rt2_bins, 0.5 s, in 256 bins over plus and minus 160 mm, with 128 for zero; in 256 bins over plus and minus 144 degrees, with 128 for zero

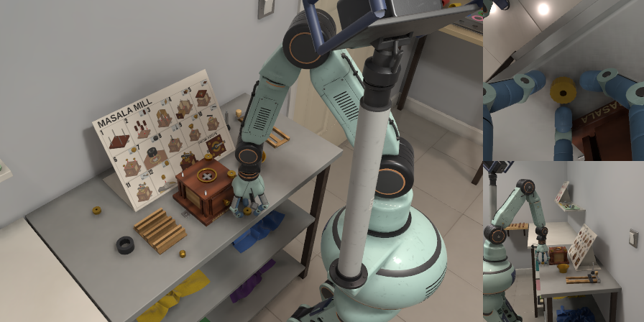R 293 170 20, 0 0 -100, 91 43 0, 37, tips 0 -27 146, 23 13 146, -23 13 146. Base. Camera -310 814 1049, 51 -52 -68, -70 -71 2

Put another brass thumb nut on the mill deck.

0 128 128 126 128 128 128 205 128 132 129 128 128 130 128 128 130 128 128 128
